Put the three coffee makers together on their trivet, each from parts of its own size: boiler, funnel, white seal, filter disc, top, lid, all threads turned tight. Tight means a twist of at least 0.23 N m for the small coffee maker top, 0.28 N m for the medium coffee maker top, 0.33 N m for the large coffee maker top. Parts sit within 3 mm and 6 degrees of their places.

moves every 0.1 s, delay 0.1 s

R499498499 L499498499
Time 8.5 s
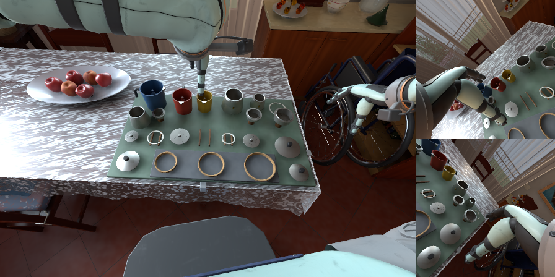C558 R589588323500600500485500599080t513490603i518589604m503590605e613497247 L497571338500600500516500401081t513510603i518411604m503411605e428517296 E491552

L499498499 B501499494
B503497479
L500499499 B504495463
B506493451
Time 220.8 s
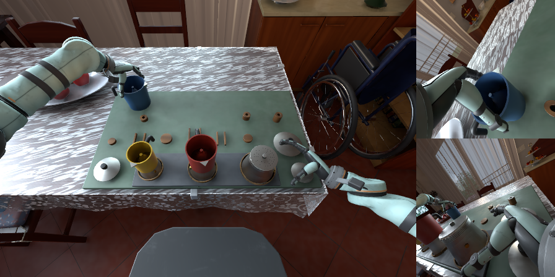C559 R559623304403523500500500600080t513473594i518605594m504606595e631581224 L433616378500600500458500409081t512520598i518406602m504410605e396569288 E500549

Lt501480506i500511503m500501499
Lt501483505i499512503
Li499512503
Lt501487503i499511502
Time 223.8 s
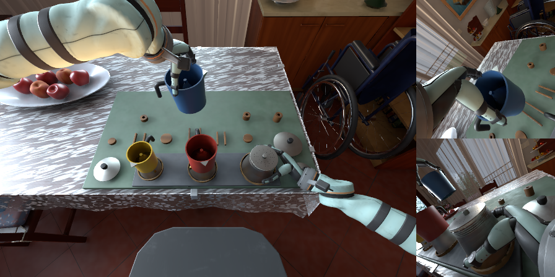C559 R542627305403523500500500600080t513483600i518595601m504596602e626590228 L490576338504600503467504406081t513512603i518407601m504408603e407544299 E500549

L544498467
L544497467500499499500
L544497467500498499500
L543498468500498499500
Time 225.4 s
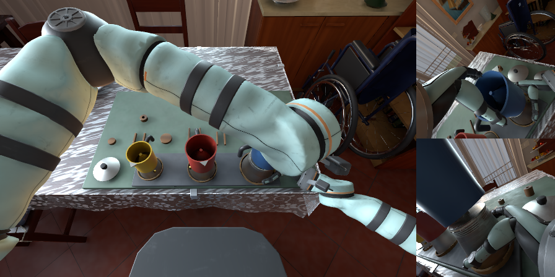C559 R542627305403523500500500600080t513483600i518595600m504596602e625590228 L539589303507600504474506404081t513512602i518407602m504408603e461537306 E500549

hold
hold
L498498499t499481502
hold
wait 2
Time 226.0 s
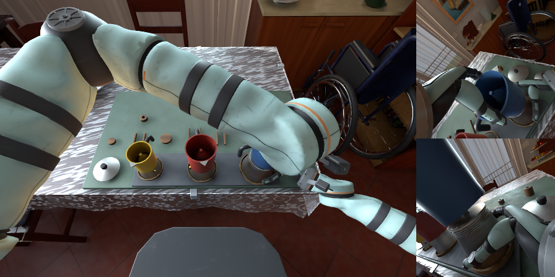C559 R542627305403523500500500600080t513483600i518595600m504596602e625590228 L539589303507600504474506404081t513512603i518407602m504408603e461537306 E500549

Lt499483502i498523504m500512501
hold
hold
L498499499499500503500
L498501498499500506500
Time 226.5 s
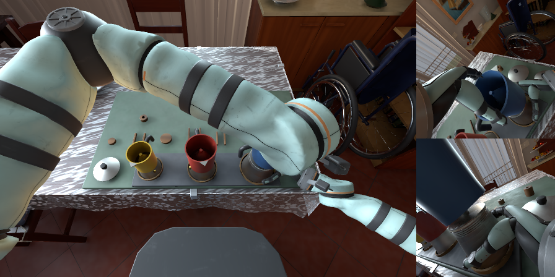C559 R542627305403523500500500600080t513483600i518595600m504596602e625590228 L539589303507600504474506404081t513512603i517407601m504408603e461537306 E500549

L498503498499500505500
L498503499500500503500t497483502i500523505
L499503500
L500503500
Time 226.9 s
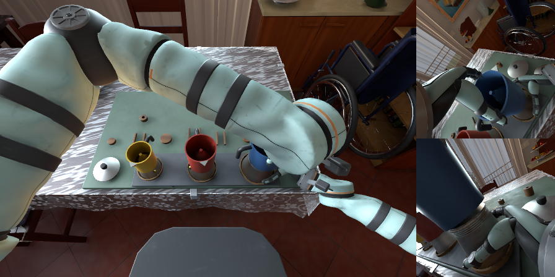C559 R542627305403523500500500600080t513483600i518595600m504596602e625590228 L538590303500600503474503403081t514512603i517407601m504408603e463536305 E500549

L501503500499500501500
L501503500499500502500
L502503500498500503500
L503502501497500504500
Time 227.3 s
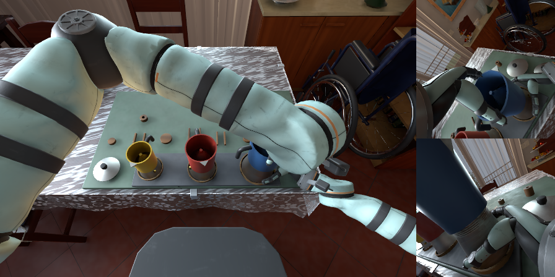C559 R542627305403523500500500600080t513483600i518595600m504596602e625590228 L539593303498600502474501403081t513512603i518407601m504408603e464537305 E500549

L503500501498500504500
L502500500
L500499500500500501500
hold
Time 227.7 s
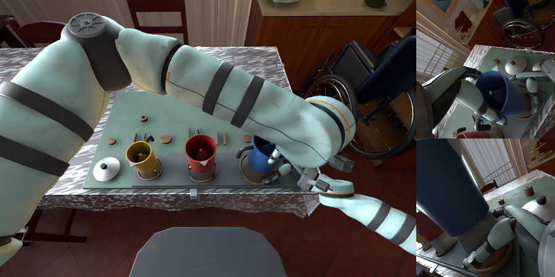C559 R542627305403523500500500600080t513483600i518595600m504596602e625590228 L540594304492600499474497403081t513512602i518407601m504408603e466538304 E500549

hold
L499499499501513499500
L499499499500527499500
L497499499500540500500
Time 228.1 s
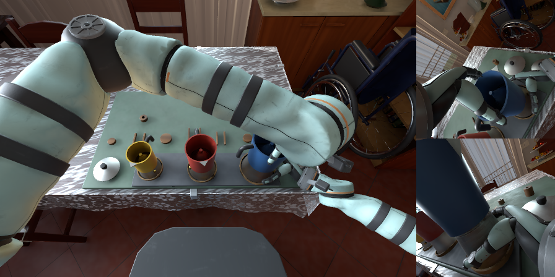C559 R541627305403523500500500600080t513483600i518595600m504596602e625591229 L540594304492600499467496406081t513512602i518407601m504408603e464539305 E500549

Rt500505502i500499501m500497502 L497499499501548500500i499525505m501513502
Rt500510504i500493504m500491503 L497499499500543499500e470535503
Rt500513504i500489505m500487503 L498500500500533499500t498488503i499518505m501510502
Rt500499500i500488504m500488502 L499500500500519499500t499496501i500506502m500503501
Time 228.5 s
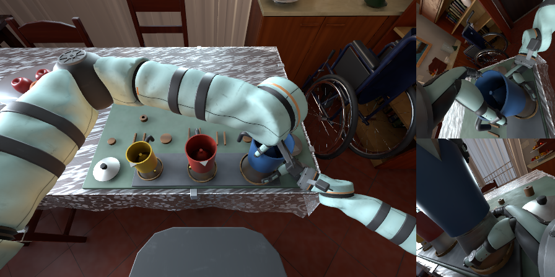C559 R542627304403523500500500600080t513486602i518594602m504593604e626590228 L540594304493600504418496443081t513512603i518407601m504408603e452553307 E500549

Ri500490502m500499501 Lt500499500i500499499m500499499
Rt500504501i500501500m500498501 Lt500499501i500498499m500498499
Rt500520504i500497501m500494501 Lt500501500i500498499m500498498
Rt501532503i499488502m500489500 Li500498499m500497498
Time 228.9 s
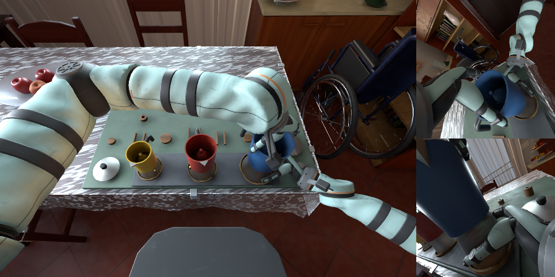C559 R542627305403523500500500600080t513486602i518585605m504587606e625590228 L540594304494600505409497458081t513515601i518405600m504407602e449556307 E500549

Rt501532502i499483503m500488500 Lt500502499i500494496m500494496
Rt501533503i499477503m500480499 Lt499507495i499492494m499493496
Rt500536503 Li499494496m499496498
Rt500537503 L499498499t500502498i500499500m499500501
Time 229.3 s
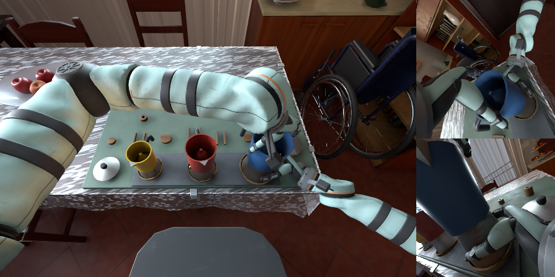C559 R542627304403523500500500600080t513491603i517585605m504587605e625590228 L540594304494600505409497458081t513518600i518400597m504401599e449556308 E500549

Ri500479502m500482499 Lt501498500i500502502m500502502
Lt502497501i500504503m500503502
Lt502498501i500505503
Lm500501501
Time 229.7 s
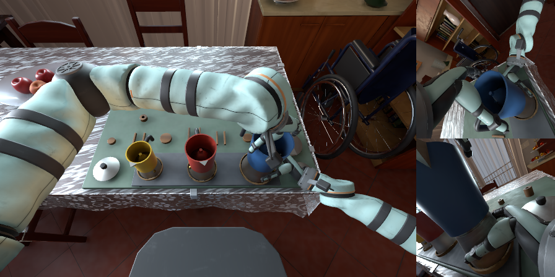C559 R542627305403523500500500600080t513490603i518584605m504586605e625590228 L540594304494600505409497458081t513520598i518399597m503401600e448556308 E500549

hold
hold
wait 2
L499488499t498507496i500493495m500493495
L498478499500502498500t497509494i500491494m500491493
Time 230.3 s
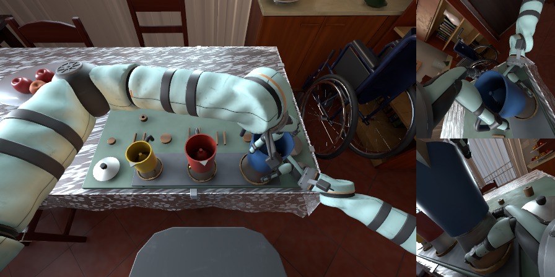C559 R542627304403523499500500600080t513490603i518584605m504586605e625590228 L540594304494600505409497458081t514518599i518403599m503402601e448556308 E500549

L497478500501509490500t498508494
L496484501502515482500m500496497
L495489504502518478500t501501499
L495492507502520478500
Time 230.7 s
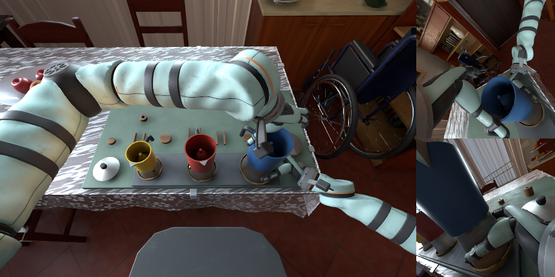C559 R542627305403523499500500600080t513490603i518585605m504586605e625590229 L540586304509599506405510469081t512527593i518394594m503394594e442559307 E500549

L495498509502520478500
L496506509501518479500
L497515506501510486500
L499521504
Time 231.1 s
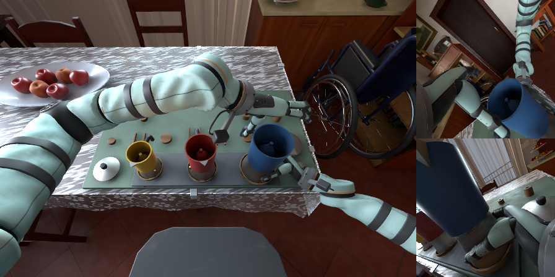C559 R542627304403523499499500600080t513490603i518584605m504586605e626590228 L539584307537593502407538494081t513527593i518394593m503393594e431576302 E500549

L503514509
L508504517
L518500524
L528499526
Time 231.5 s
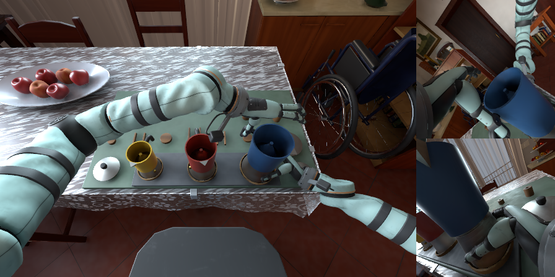C559 R542627305403523499500500600080t513490603i518585605m504586605e626590228 L541591311545589500411545500081t513527593i518394593m503393594e432581300 E500549

L535499519
L539498509t499500500
L540498496
L539498485
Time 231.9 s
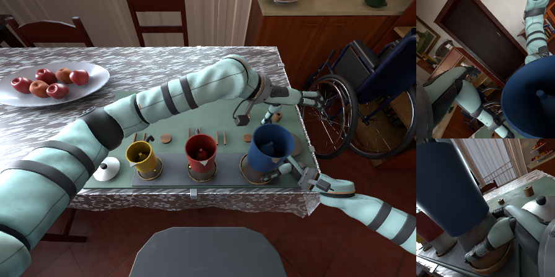C559 R542627304403523500500500600080t513490603i518585605m504586605e626590228 L556591321545589499411545500081t514528593i518394593m503393594e448577302 E500549

L533498474t499500500
L526498465
L514499459e511509492
L503499456
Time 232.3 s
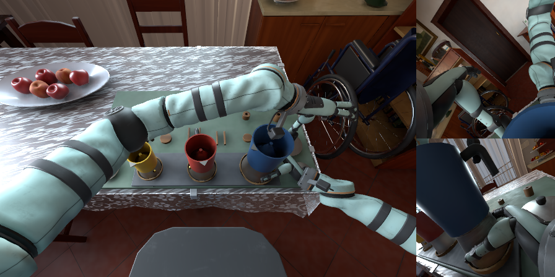C559 R542627304403523500500500600080t513490603i518585605m504586605e625590228 L570591313545589500411545500081t512528593i518394593m503393594e460576300 E500549

L491498458
L480499461
L470499469
L463498477t502500499
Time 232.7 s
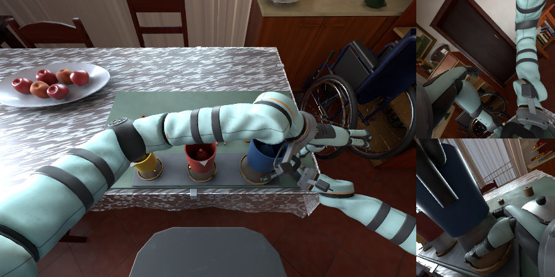C559 R542627305403523500500500600080t513490603i518585605m504586605e625591229 L568592294545589501411545500081t511527593i518394593m503393594e457583298 E500549

L459499489t502501499
L457499500t502501499
L459499512
L463500523e462493502
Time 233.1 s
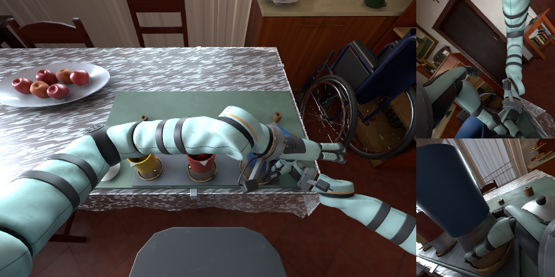C559 R542627305403523500500500600080t513490603i518585605m504586605e625591229 L552592288546589501411546499081t513527593i518394593m503393594e442587298 E500549

L471500532t501502499e470489503
L481499538t500502499e481486504
L494498542e495485506
L505499542e509488507
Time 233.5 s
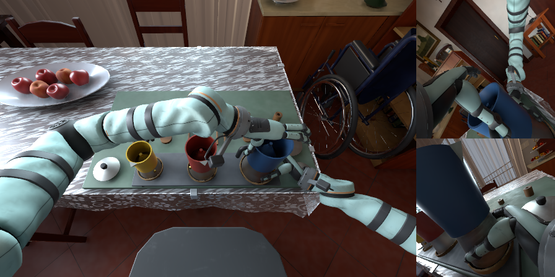C559 R542627305403523500500500600080t513490603i518585605m504586605e626590228 L540592299546589500411546499081t515527593i518394593m503393594e429582298 E500549

Rt499538502i499480502m500480499 L517499537t498501499
L526498531t497501499
L534498522
L539499511t497499500
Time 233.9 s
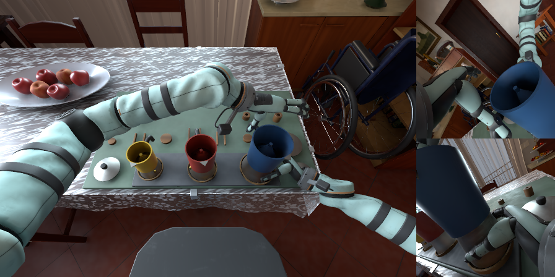C559 R542627305403523500500500600080t513490604i518585605m504586605e626590229 L547592318545589499411545500081t514529591i518394593m503393594e437578302 E500549

L540499499
L540499487t498498501
L535499476
L528499467t500498502
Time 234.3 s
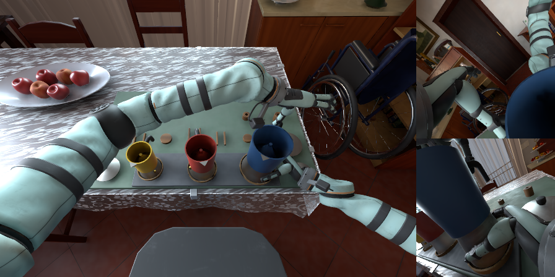C559 R542627305403523500500500600080t513490603i518585605m504586605e625590228 L564593319545589499411545500081t511529591i518394593m503393594e454575302 E500549

L517498460
L506498456t502499501
L494498457
L483499460t503500500
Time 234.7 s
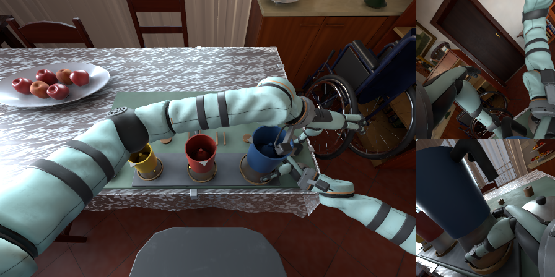C559 R542627305403523500500500600080t513490603i518585605m504586605e625591228 L572593303545589500411545500081t510528592i518394593m503393594e460577300 E500549

L473499467
L465499474
L459499485t502501499
L456499497t502502499
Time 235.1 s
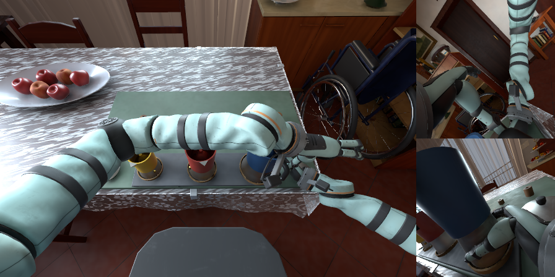C559 R542627305403523500500500600080t513490604i518585605m504586605e625591229 L562593289546589501411546499081t512527593i518394593m503393594e451583299 E500549

L458499510e459499501
L463500519t501502498
L472500522t500503498
L482496519
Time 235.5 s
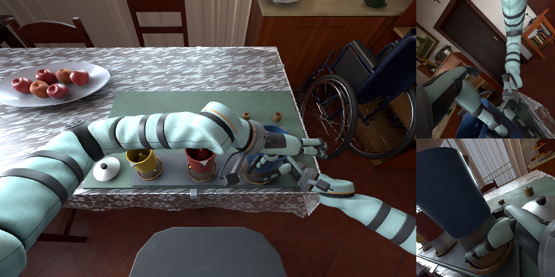C559 R542627305403523500500500600080t513490604i518585605m504586605e625590229 L545593292546589500411546499081t514527593i518394593m503393594e434584299 E500549

L491486511t500503498
L497478504499498501500t499500500i500503502m500503502
L500482501497488505500t498496503
L500489502495478508500
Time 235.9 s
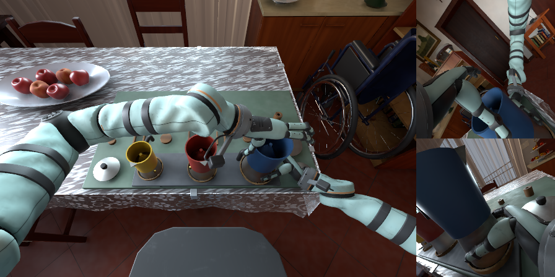C559 R542627305403523500500500600080t513490604i518585605m504586605e626590228 L540589298545589500411545499081t514530591i518394593m503393594e429577301 E500549

Rt498537502 L501492504494472509500t499498501i500502501
L501494506493471509500t500493504i500507504m500503502
L501497507493471509500t500499501i500501500m500499500
L500499507494471510500t500494503i500504502m500503501
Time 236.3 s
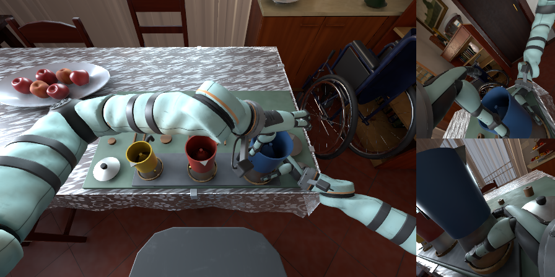C559 R542627305403523500500500600080t513490604i518585605m504586605e626590228 L541585300532595506414531460081t513525594i518399596m503397596e437572304 E500549

L500501506494471511500t500502499i500496498m500499500
L501502505494472510500
L501504504494472510500
L500506503494472510500
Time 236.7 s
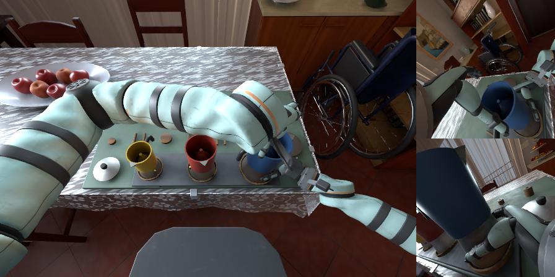C559 R542627305403523500500500600080t513490604i518585605m504586605e625590228 L541586303515599506436514425081t513523596i518398596m503397597e449563306 E500549

L500505501495476509500
L500503500496483507500
L499501499498491503500e511492498
L498499499500497501500
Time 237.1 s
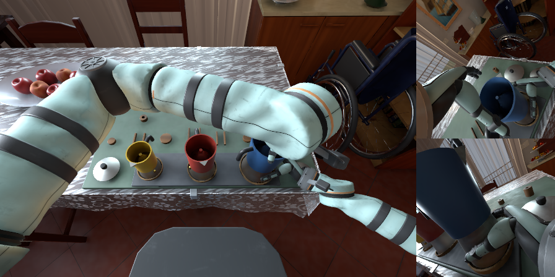C559 R542627305403523500500500600080t513490604i518585605m504586605e625590229 L541589304501600500465501406081t513525595i518397595m503396597e461552306 E500549

hold
L499498499500500500500
hold
hold
hold
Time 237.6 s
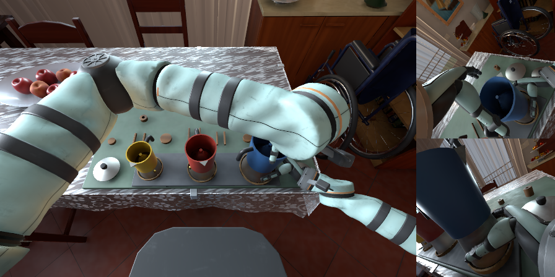C559 R542627305403523500500500600080t513490604i518585605m504586605e625590229 L540589304500600500468500405081t513525595i518397595m503396597e462552306 E500549

hold
R500499499 L500511498t500496503i500504503m500504503
R501499499 L501522498t500494503i500505502m500503501
L500517499t500498501i500503502m500502502
L500507499t500496503i500504503m500504503
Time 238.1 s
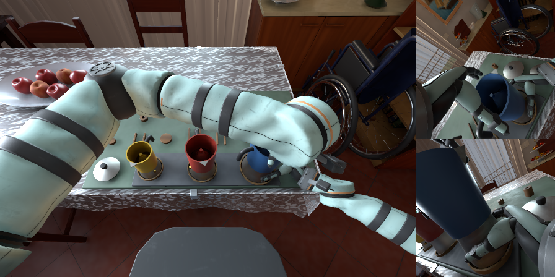C559 R542627305403523500500500600080t513491604i518585605m504586605e626590228 L541595304500600500468500405081t513521597i518401598m503399599e462555305 E500549

L500502499t500492505i500508506m500509506
Lt500491505i500512507m500513506
Li500505503m500512504
Lt501498500i499508503m500500499
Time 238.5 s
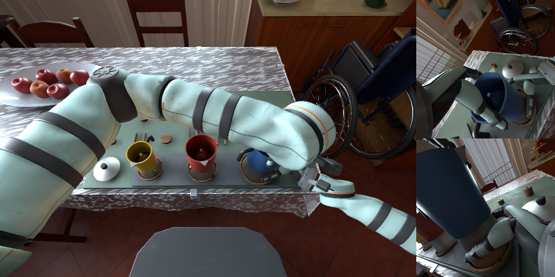C559 R542627305403523500500500600080t513491604i518585605m504586605e626590228 L541596304500600500468500405081t512517600i518403601m503409604e462557305 E500549

Lm500497498
hold
Lt500498500m500499499
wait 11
L499499498499508500500
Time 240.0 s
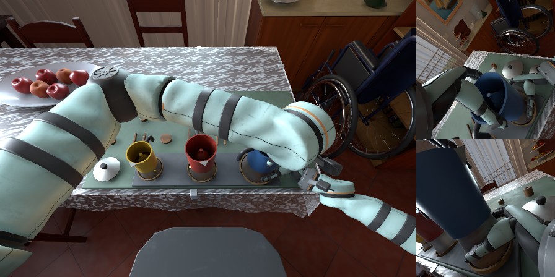C559 R542627305403523500500500600080t513491604i518585605m504586605e626590228 L541596304500600501467500405081t513515600i518405602m503407602e462557305 E500549

Rt497537502i500481502m500479499 L499499498499518500500e486518500
R500499499 L498499498500526500500
L498499498500532500500t499498501i501505502
L498499498499535500500
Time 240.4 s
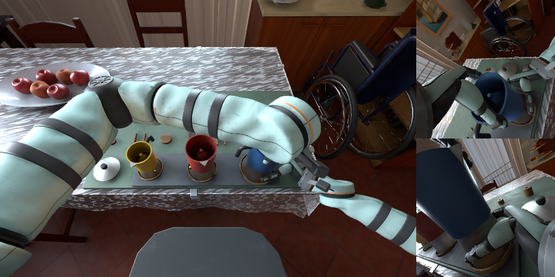C559 R542627305403523500500500600080t513491604i518585605m504586605e626590228 L541596304500600500446500416081t513515600i517406602m503407602e457562305 E500549

L498499499499535500500t498497501i501507503m500503502
L499500499500530499500t498494502i500509504m500504502
L499500499500523499500t497493502i500509504
L498499500500519500500t496491503i501511504m500503501
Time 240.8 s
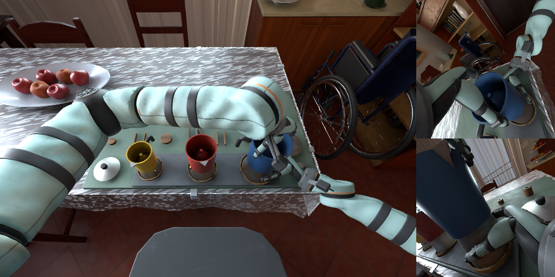C559 R542627305403523500500501600080t513491604i518585605m504586605e626590228 L541596304500600500413500451081t515515601i517406602m503409604e449569305 E500549

L499500500500517500500t495490503i502512505
L499501500500511500500t493489502i502513504m501504500
Lt491487502
Lt489490502i502511504m501503501
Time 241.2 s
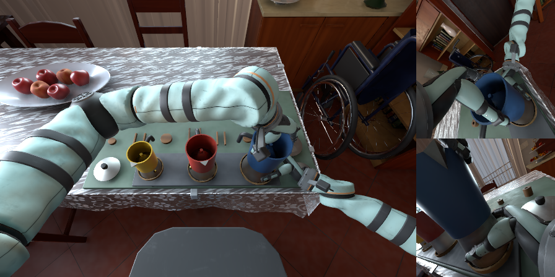C559 R542627305403523500501501600080t513491604i518585605m504587605e626591228 L541596304501600500404501471081t517514601i517406602m503410604e447570305 E500549

Lt488490502i502512505
Lt488488502i501513505m502505501
L499501500500506501500
L499501500500510501500t489485502i501512504
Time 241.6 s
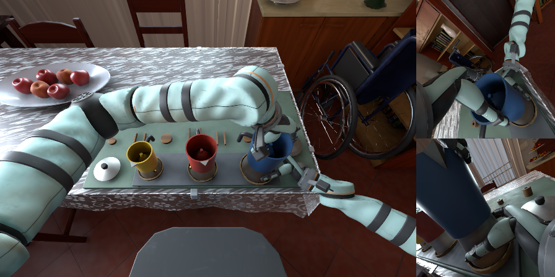C559 R542627305403523501501500600080t513491604i518585605m504587605e626591228 L541596304501600500404501471081t516515601i518407603m503410605e447570305 E500549

L499502500500511501500e501506498
L499502500500511501500t489484502i501514505m501506501
L499502500500508501500t489483502i502516505
Lt488482502m502507501
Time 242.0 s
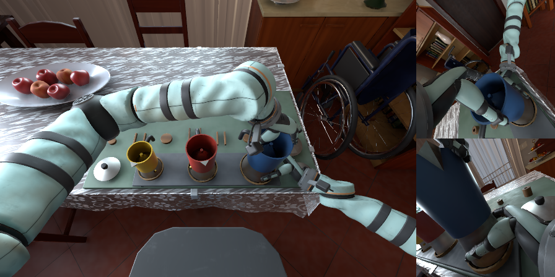C559 R543627305403523501501501600080t513491604i518586605m504587605e626591228 L541596304501600500402501482081t516513602i518406602m503410605e447571305 E500549

hold
Lt487480502i502517505m502509501
Rt497526503i500485503m500484501 Lt495485503i501513504m502507501
Rt499509502i500495501m500494501 Lt497495501i500504501m501502500
Rt500499500i500501500m500501500 Lt500501500i500499500m500499500
Rt500499500m500501500 Lt498501499i500498499m500499499
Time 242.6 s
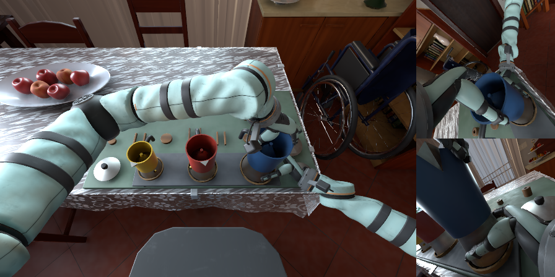C559 R543627305403523501501501600080t513491604i518587604m504588605e626591228 L541596304501600500401501485081t517513602i518407602m503409604e447571305 E500549

Rt500499499i500501500m500501500 Lt498502499i500498499m500498499
Rt500499500i500501500m500501500 Lt497501499i500498499m500497498
Rt499496498i500505498m500505498 Lt497504497i500494496m500493496
Rt499492496i500509495m500509495 Lt496508495i500494495m500492495
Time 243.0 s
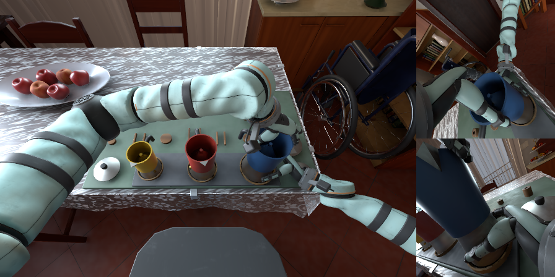C559 R542627305403523500500500600080t514489603i518590604m504590605e626590228 L541597304500600500401500486081t518517600i517404601m503407603e447571304 E500549

Rm500506496 Lt495508494
Rt500496498i500503498m500502499 Li500498498
Lt499499500
hold
